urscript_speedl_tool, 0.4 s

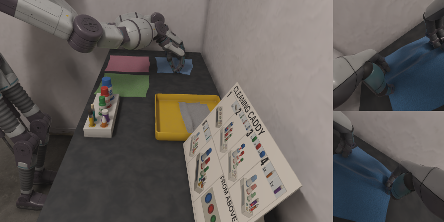R 84 591 1386, 0 100 1, 100 0 1, 0, tips 22 52 151, 28 70 154, 6 58 150. L 80 591 1591, 0 100 1, -100 0 -2, 49, tips 21 -23 153, 30 -92 154, 6 -93 154. Base. Camera 611, 3 54 84, 100 -6 0

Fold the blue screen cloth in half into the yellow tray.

speedl(in_tool([0.000, 0.000, 0.000, 0.00, 0.00, 0.00]), a=5) # right
rq_move(255) # right
set_thumb([0.000, 0.000, 0.000]) # right
set_index([0.000, 0.000, 0.000]) # right
set_middle([0.000, 0.000, 0.000]) # right
speedl(in_tool([0.001, 0.001, 0.006, 0.00, 0.00, 0.00]), a=5) # left
rq_move(148) # left
set_thumb([0.000, 0.000, 0.000]) # left
set_index([0.000, -0.003, 0.003]) # left
set_middle([0.000, 0.000, 0.000]) # left
set_base([0.000, 0.000, 0.000])
